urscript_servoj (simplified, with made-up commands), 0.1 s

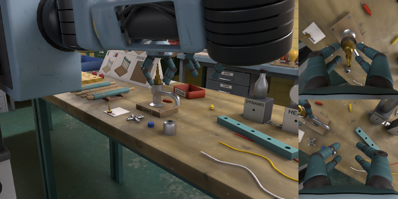R joints 93 88 -75 135 -85 80 -71, 404 -264 1048, 35 20 -91, 49 -87 0, 37, tips 18 -26 131, 19 27 131, -19 26 131, -19 -26 131. L joints 90 7 -85 85 89 -95 -134, 436 -53 977, 0 0 -100, 84 -54 0, 37, tips 19 27 131, 19 -27 131, -19 -27 131, -19 27 131. Torso joints 684. Base. Camera -170 -652 1174, 65 69 -30, 73 -68 1
right: servoj([1.6220, 1.5361, -1.3177, 2.3595, -1.4897, 1.3890, -1.2357])
right: rq_move(172)
right: set_thumb([0.018, -0.026, 0.131])
right: set_index([0.019, 0.027, 0.131])
right: set_middle([-0.019, 0.026, 0.131])
right: set_ring([-0.019, -0.026, 0.131])
left: servoj([1.5641, 0.1150, -1.4821, 1.4849, 1.5576, -1.6558, -2.3400])
left: rq_move(170)
left: set_thumb([0.019, 0.027, 0.131])
left: set_index([0.019, -0.027, 0.131])
left: set_middle([-0.019, -0.027, 0.131])
left: set_ring([-0.019, 0.027, 0.131])
set_torso([0.684])
set_base([0.000, 0.000, 0.0000])

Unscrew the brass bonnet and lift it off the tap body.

right: set_thumb([0.018, -0.027, 0.131])
right: set_index([0.019, 0.026, 0.131])
right: set_ring([-0.019, -0.026, 0.130])
left: servoj([1.5647, 0.1146, -1.4827, 1.4841, 1.5581, -1.6556, -2.3384])
left: rq_move(212)
left: set_thumb([0.019, 0.015, 0.131])
left: set_index([0.019, -0.015, 0.131])
left: set_middle([-0.019, -0.016, 0.131])
left: set_ring([-0.019, 0.015, 0.131])
set_base([0.000, 0.000, -0.0001])
